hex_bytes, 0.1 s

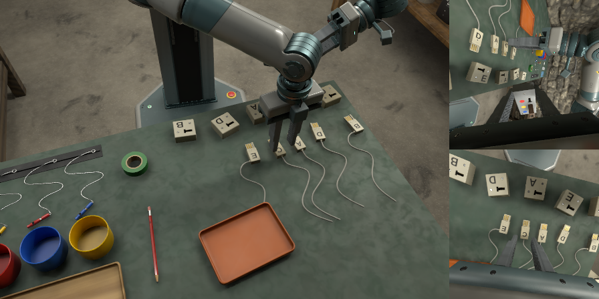R 135 714 546, 0 100 0, 92 0 39, 37. L 166 609 712, -83 43 -35, -28 -87 -42, 54. Camera 770, 0 81 59, 100 1 0

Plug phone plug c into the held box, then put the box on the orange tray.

7FD80382E800800800B5D800800800800800800A73
